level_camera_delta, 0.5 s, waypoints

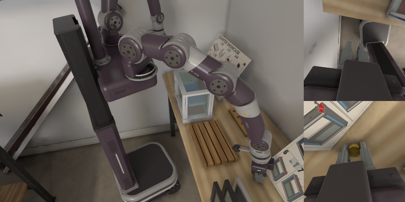R 359 791 403, 18 98 -9, -48 1 -88, 28. L -8 550 1150, -1 100 0, 11 0 -99, 16. Base. Camera 813, -7 64 77, 99 12 0

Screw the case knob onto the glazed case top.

R492441518499494500472 L500500500500500500500 B500500500
